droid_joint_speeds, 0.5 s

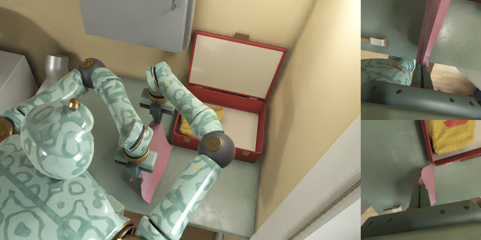R joints 121 5 -101 82 -101 103 19, 493 24 182, -2 -1 -100, 38 -92 0, 2. L joints 108 -1 -79 115 142 -120 1, 299 -56 180, -1 1 -100, 39 -92 -1, 2. Torso joints 252. Base. Camera -27 -379 1114, 50 30 -81, 61 -79 8

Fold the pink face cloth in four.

[0.09, -0.27, 0.05, -0.44, 0.09, 0.14, -0.21, 1.00, 0.19, 0.26, 0.08, 0.11, 0.30, -0.05, -0.08, 1.00, 0.000, 0.000, 0.000, 0.000]
